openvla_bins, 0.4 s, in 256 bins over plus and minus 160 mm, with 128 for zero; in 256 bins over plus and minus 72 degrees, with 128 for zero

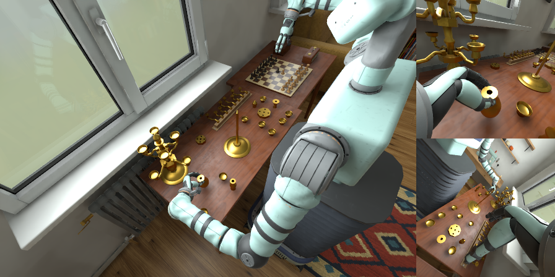R 374 -458 985, 11 61 79, -64 65 -41, 81, tips 13 -10 103, 18 89 104, 3 90 105. L -35 183 901, 69 -1 73, 59 60 -54, 19, tips 11 -23 104, 19 -56 105, 5 -55 104. Base. Camera 909, -11 -61 -79

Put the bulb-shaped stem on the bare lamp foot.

128 128 128 128 128 128 255 128 128 128 128 128 128 128 128 128 148 109 117 128 128 130 13 128 128 128 128 128 128 128 128 128 128 128 128
